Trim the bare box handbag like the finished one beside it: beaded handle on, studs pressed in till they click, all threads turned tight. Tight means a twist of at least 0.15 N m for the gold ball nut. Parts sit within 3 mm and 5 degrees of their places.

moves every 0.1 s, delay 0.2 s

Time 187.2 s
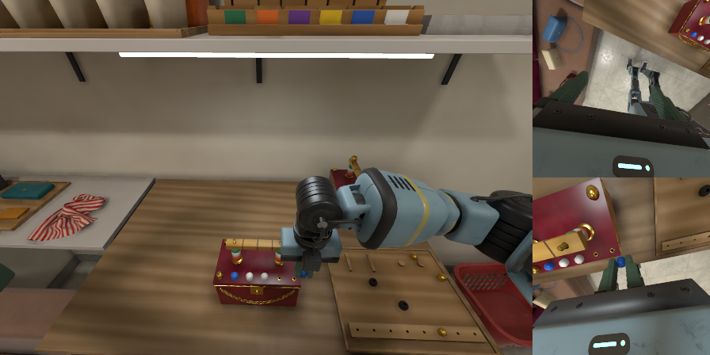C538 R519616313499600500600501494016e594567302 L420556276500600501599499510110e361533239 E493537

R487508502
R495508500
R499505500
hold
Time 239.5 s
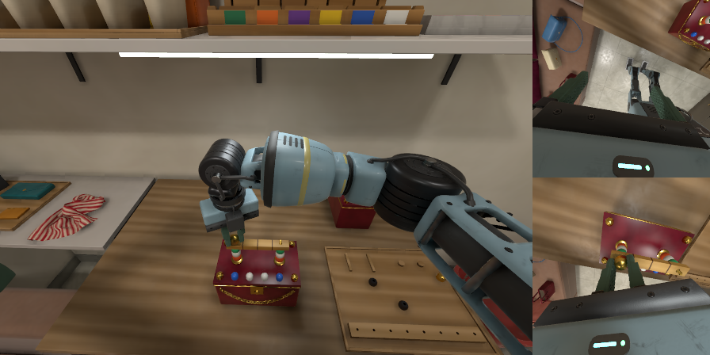C537 R483607327499600500598501518021e559556310 L420556276501600501599499510110e360533239 E493537

R501501500499552500500
R501501500499553500500
R501501500500553500500
R501501500500552499500
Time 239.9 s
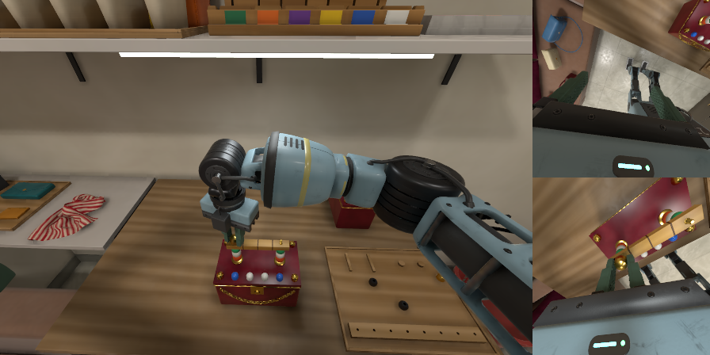C538 R483607327499600500581501442021e559557310 L420556276501600501599499510110e361533239 E493537

R501501500499552499500
R501501500499553500500
R501501500500553499500
R501501500500553499500
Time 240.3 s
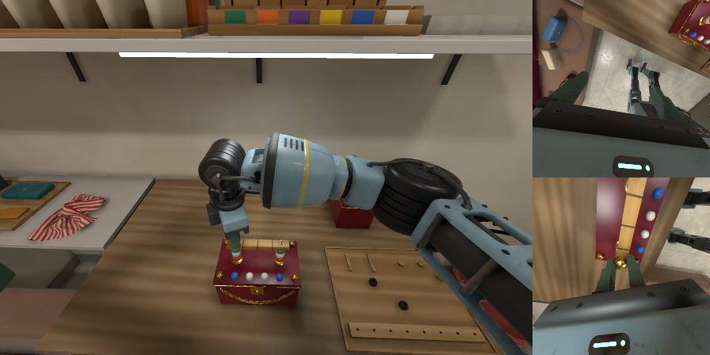C538 R483607327499600500515500401021e559558309 L420556276501600501599499510110e361533239 E493537

R501501500499552500500
R501501500499552500500
R501501500499553500500
R501501499499553500500
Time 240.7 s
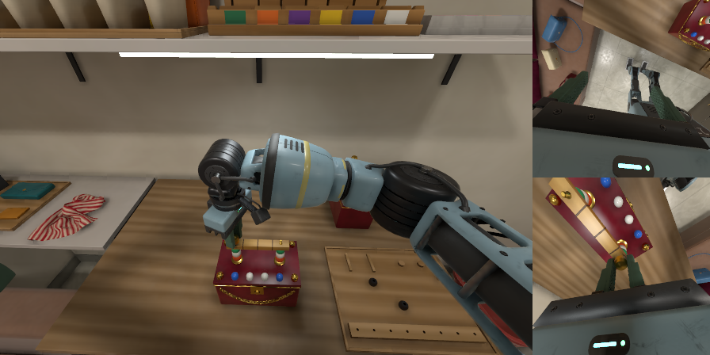C537 R483607327499600500439500421021e559560309 L420556276501600501599499510110e361533239 E493537

R501501499499552500500
R501501499499552500500
R501501499499553500500
R500501499499553500500
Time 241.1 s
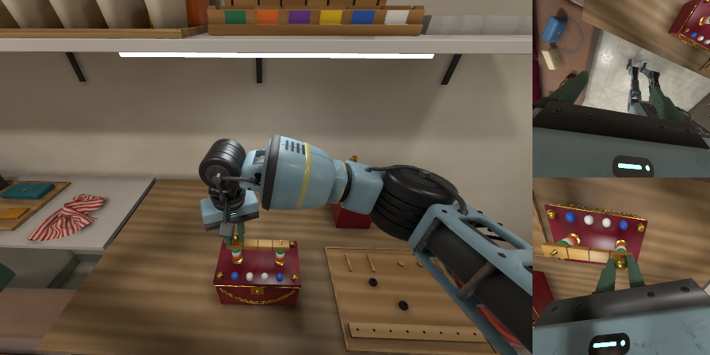C538 R483607327499600500401499489021e559561309 L420556276501600501599499510110e361533239 E493537

R500501499499552500500
R500501499499552500500
R500500499499553500500
R500500499499553500500
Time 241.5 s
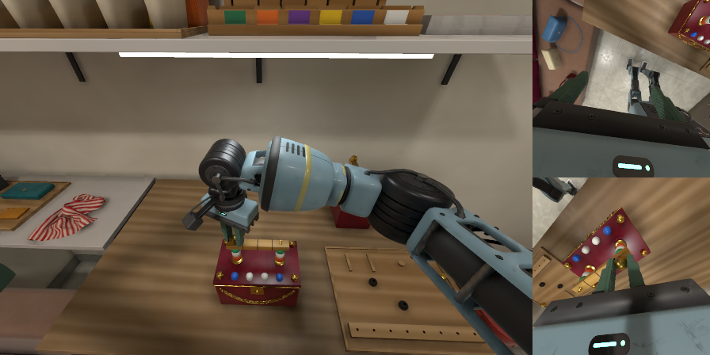C538 R483607327499600500423499564021e559563309 L420556276501600501599499510110e360533239 E493537

R500500499499548500500
R500500499500530499500e497507499
hold
R500500500499502500500
